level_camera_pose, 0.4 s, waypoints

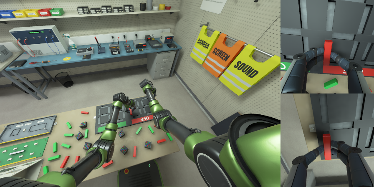R 111 788 599, 0 100 0, -97 0 -25, 13, tips 0 -15 145, 12 15 146, -12 14 147. L -91 787 450, 0 100 0, 97 0 25, 13, tips 0 15 145, 12 -15 146, -12 -15 146. Base. Camera 1626, 0 76 65, 100 0 0
R528697400500600500403500475013t500500500i500500500m500500500 L477697363500600500597500525013t500500500i500500500m500500500 B500500500

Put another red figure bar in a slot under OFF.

R528702399498600499404498472000t500511496i500491497m500490497 L477702362500600500597500525000t500490497i500509497m500509497
